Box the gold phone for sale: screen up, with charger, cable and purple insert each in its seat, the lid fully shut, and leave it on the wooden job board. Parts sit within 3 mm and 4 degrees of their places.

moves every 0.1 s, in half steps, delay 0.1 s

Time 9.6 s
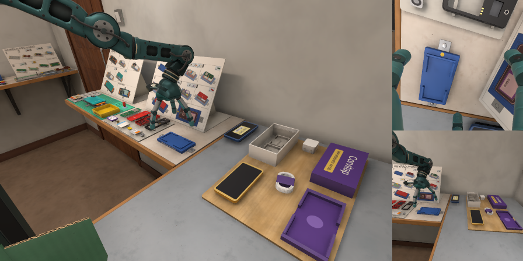C529 R471587433500600500585500552148t500416653i573542653m427542653e433504412

hold
R510496497502494498500t500506500i495497500m505497500
R525492491506486495500t500512500i490494500m510494500
R537486486508476495500t500511500i490494500m510494500
R542480481509470495500t500509500i491495500m509495500
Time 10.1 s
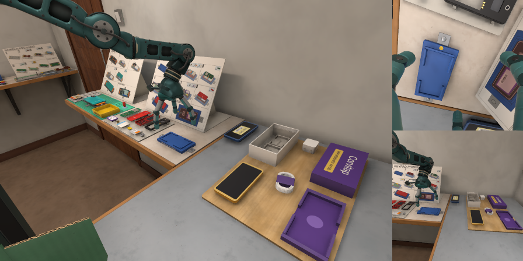C529 R475586432502600503581497558134t500425653i565538653m435538653e433504411

R538478480509466495500t500506500i491495500m509495500
R532478480508464495500t500505500i491495500m509495500
R526478483506462497500t500505500i491495500m509495500
R521480486504462498500t500507500i491495500m509495500
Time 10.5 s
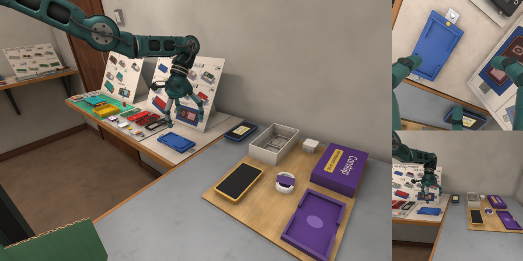C529 R483581427503599510563490577112t500433653i555532653m445532653e434505408

R515482486504464498500t500508500i497498500m503498500
R507486487502464500500t500508500i496498500m504498500
R501486488502462502500t500508500i497498500m503498500
R495488492502462502500t500500499i493496500m507496500
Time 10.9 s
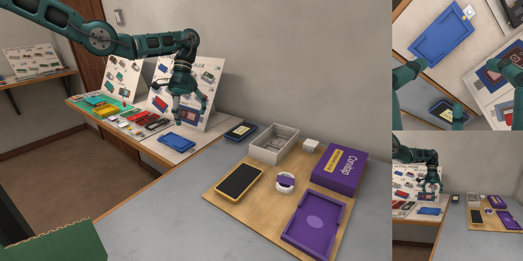C529 R486577425500599514538487592097t500442653i549528653m451528653e433508406

R489490495502464502500t500510499i480488497m520488497
R486494498500464502500t500501500i500500499m500500499
R484496502500462502500t500505500i499499500m501499500
R487500506502462500500t500498500i510506501m490506501
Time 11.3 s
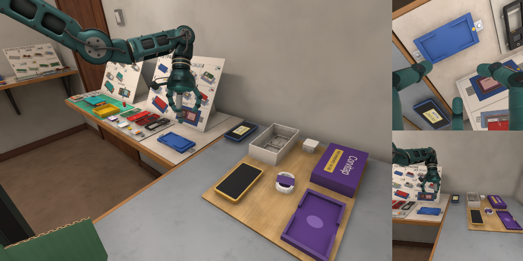C529 R483575423494599514511486599077t500448652i538522652m462522652e429513405

R489502507504464496500
R487502508504464496500
R485502510504462496500
R485504510502462496500
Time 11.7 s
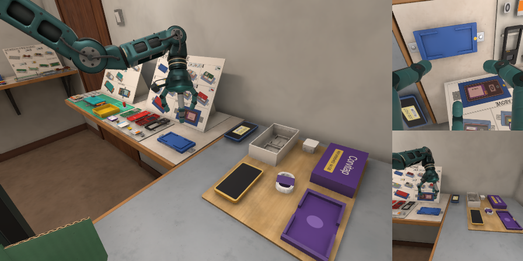C529 R480575425492599515482484597089t500447652i546526653m454526653e423518404

R483504512501464494500
R481504512501464494500
R481506512501462494500
R481506512501464494500
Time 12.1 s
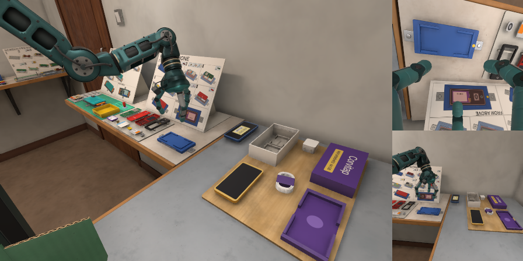C529 R476576428492599513455485588089t500447652i546526653m454526653e417524403

R479506512501464494500
R479506512501464494500
R477506513499464492500
R477506513499464492500
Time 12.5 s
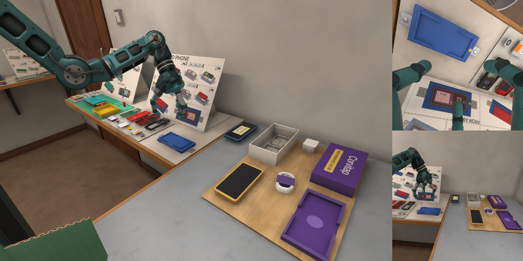C529 R472577430494599512431487571089t500447652i546526653m454526653e409529402

R477506513499464492500
R477504515501464490500
R479504512501464490500
R477504513499464490500
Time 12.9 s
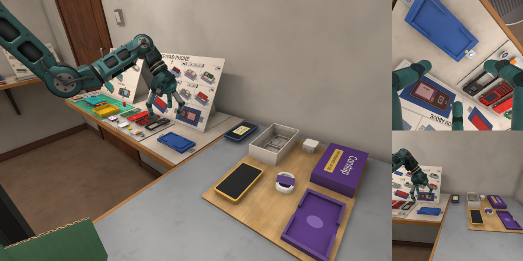C529 R467578433498599510413493550089t500447652i546526653m454526653e401533399

R477504513499464490500
R479502512499464490500
R479502512499464490500
R479502512499464488500
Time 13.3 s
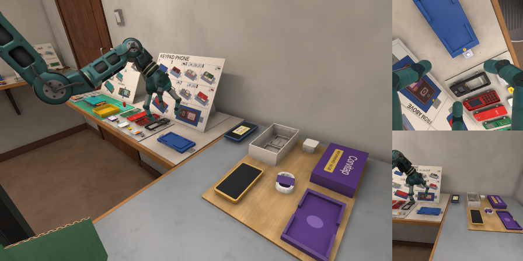C529 R463579436503600509403501524089t500447652i546526653m454526653e394537396

R479502510499466488500
R481502510499466488500
R483502510496466486500
R483502508496466486500
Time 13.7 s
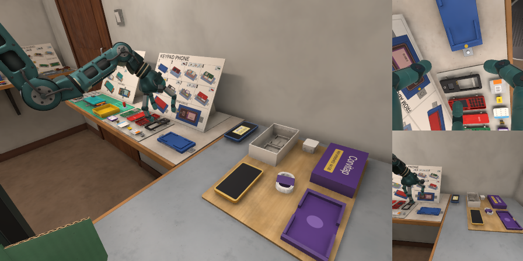C529 R458579438510599508401510497089t500447652i546526653m454526653e387539392

R485500508496466486500
R487500508496466484500
R491502505496470486500
R494502503497478488500
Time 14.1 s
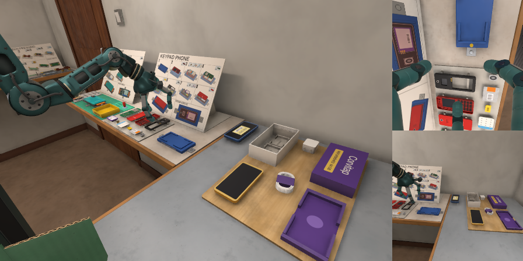C529 R455579440519598509407521471089t500447652i546526653m454526653e381541387

R498502500497488492500
R498502500
hold
hold
B501500499
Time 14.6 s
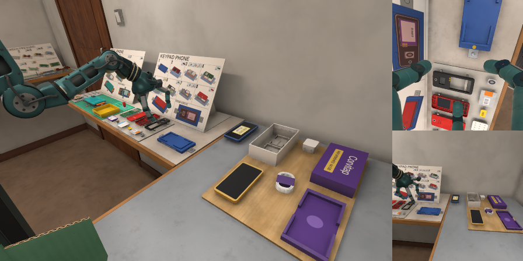C529 R455580440523597509410524463089t500447652i546526653m454526653e379541385

B504500494
B510500484
B518500472
B525499462
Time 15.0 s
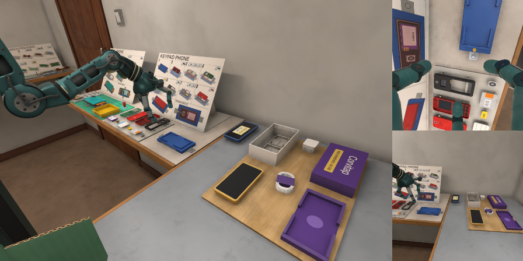C529 R458579439523597508410525465089t500447652i546526653m454526653e381541385

R506504501 B531499452
R506502499 B536498445
B541498438
R502500498 B545497433
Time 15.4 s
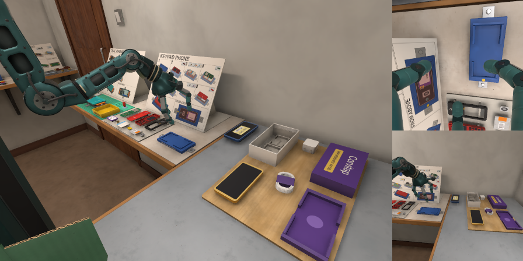C529 R479580430524597505405524478089t500447652i546526653m454526653e395541388

B548497427
B550496424
B551496423
B551496424
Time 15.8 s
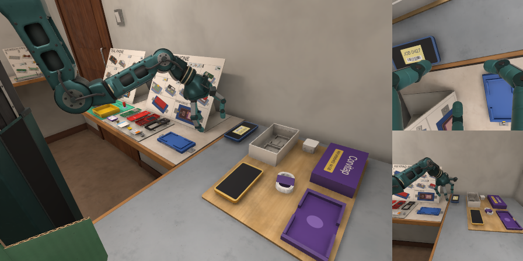C529 R509580410524597500403524500089t500447652i546526653m454526653e417541387

B550496426
B549497428
B546497432
B541497437
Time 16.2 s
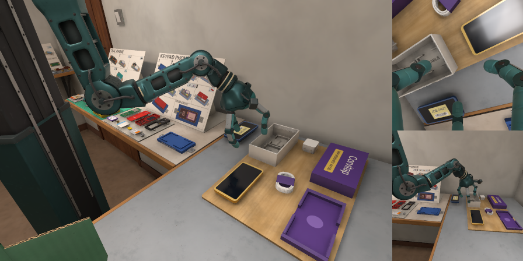C529 R535580382523597494405524522089t500447652i546526653m454526653e440541381

B537498444
B532498454
B526498462
B519499472
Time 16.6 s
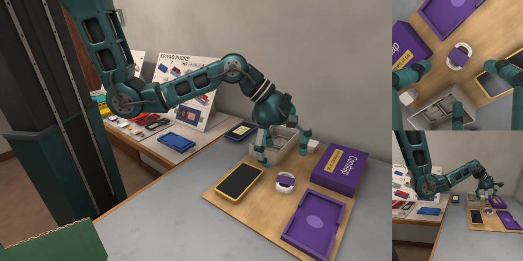C529 R550580357522597490411524538089t500447652i546526653m454526653e456541373

R498498502 B512499484
R496498504 B505499492
R496498504
hold
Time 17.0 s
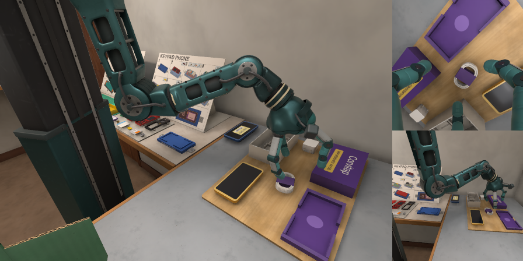C529 R554580349521597489413524544089t500447652i546526653m454526653e462541370

hold
hold
hold
hold
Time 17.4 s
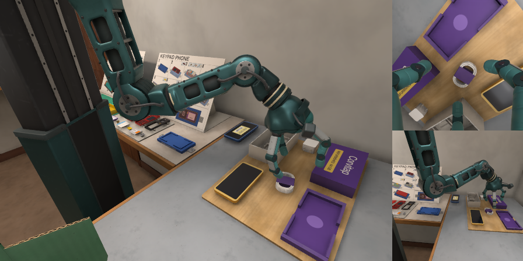C529 R553580349522597489413524544089t500447652i546526653m454526653e461541370

hold
hold
R511528505508500513500 B500500500
R523558509513500525500
